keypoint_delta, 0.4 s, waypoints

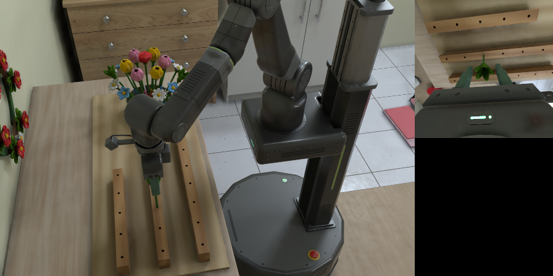R -135 873 749, 0 100 0, -17 0 99, 53. Base. Camera 1030, 0 69 72, 100 0 0

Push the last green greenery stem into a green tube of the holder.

R500500500495500524503500476 B500500500
